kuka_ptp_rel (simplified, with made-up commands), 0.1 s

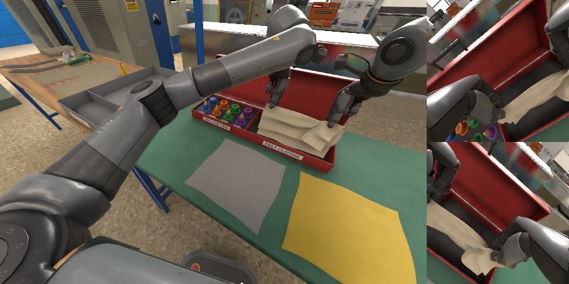R joints 92 84 -73 95 -90 84 -130, 558 -247 149, -22 7 -97, 93 -29 -23, 0, tips 17 36 124, 24 51 125, 6 50 125, -14 43 57. L joints 89 25 -54 78 69 -93 50, 620 -76 152, -23 6 -97, -93 28 24, 0, tips 17 -36 124, 24 -52 125, 6 -51 126, -14 -43 56. Torso joints 462. Base. Head 14 46. Camera 129 19 419, 68 17 -72, 25 -97 0

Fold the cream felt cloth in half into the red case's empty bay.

R: PTP_REL {A1 0.27, A2 0.09, A3 0.20, A4 0.17, A5 -0.17, A6 0.22, A7 0.10}
L: PTP_REL {A1 0.00, A2 0.30, A3 0.22, A4 0.55, A5 -0.05, A6 -0.09, A7 0.16}
